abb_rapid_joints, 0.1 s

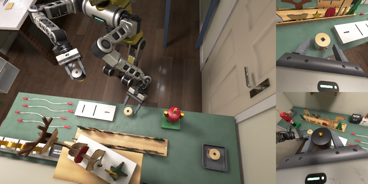R joints 109 9 -89 88 83 -43 32, 489 177 292, 43 71 -55, 85 -52 0, 56. L joints 111 1 129 118 135 80 42, 447 436 53, 80 -6 -59, -7 -100 0, 76. Torso joints 326. Base. Camera 621 714 941, -29 -30 -91, -55 83 -10
T_ROB_R: MoveAbsJ [109.3,9.2,-88.9,88.1,82.8,-43.1,31.8], vmax, fine, tool0;
T_ROB_R: g_MoveTo 55.8;
T_ROB_L: MoveAbsJ [110.8,0.8,128.5,117.7,135.1,80.4,42.4], vmax, fine, tool0;
T_ROB_L: g_MoveTo 75.6;
Set_torso [325.5];
Set_base [0.0,0.0,0.0];

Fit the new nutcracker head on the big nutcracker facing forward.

T_ROB_R: g_MoveTo 42.0;
T_ROB_L: MoveAbsJ [109.3,0.4,130.3,114.0,136.8,77.5,43.7], vmax, fine, tool0;
